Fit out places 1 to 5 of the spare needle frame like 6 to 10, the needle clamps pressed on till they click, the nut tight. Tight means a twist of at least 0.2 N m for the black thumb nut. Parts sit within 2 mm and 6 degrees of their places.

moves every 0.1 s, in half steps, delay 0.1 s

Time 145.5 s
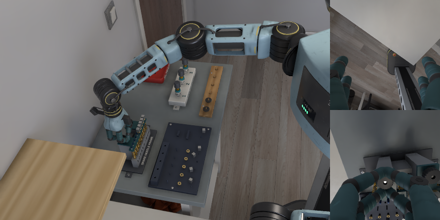C546 R436741446500600500545500589000t519497628i519503629m481505631r481497629e504670480 L528697314500600500464500593112t519566631i519434631m481434631r481566631e602626299

R504496501500624500500i500468475
R504496501500624500500
R504496501500622500500m500463470
R504496501500622500500
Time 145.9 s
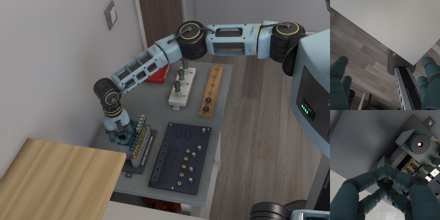C546 R436741446500600500595500532000t519497628i519504630m481505632r481498629e504670480 L528697314500600500464500593112t519566631i519434631m481434631r481566631e602626299

R504496501500624500500i500468474
R504496501500624500500m500462469e496494493
R504496501500624500500
R504496501500624500500
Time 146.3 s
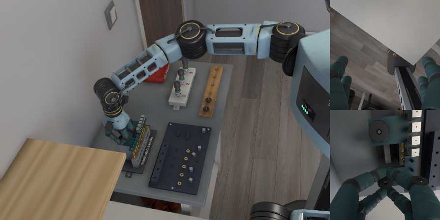C546 R436741446500600500590500457000t519497628i519505630m481505632r481499629e504670480 L528697314500600500464500593112t519566631i519434631m481434631r481566631e602626299

R504496499500624500500i500466473
R504498499500616500500
R504498499500580500500t500516491i500472480m500466476r500524483
R504498501500540500500t500514492i500474482m500467477r500522485
